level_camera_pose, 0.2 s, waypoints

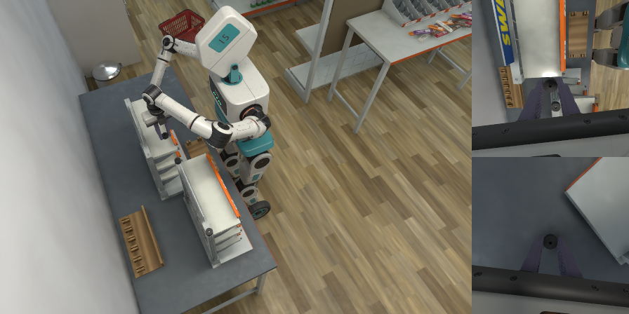R -494 1682 1345, -1 100 0, -42 0 -91, 28. L -328 1210 900, 0 100 0, 86 0 51, 29. Base. Camera 1709, -1 84 54, 100 1 0
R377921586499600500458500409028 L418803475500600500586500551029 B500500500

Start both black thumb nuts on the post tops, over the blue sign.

R376912586500600500458500409000 L410802472499600499571502570000
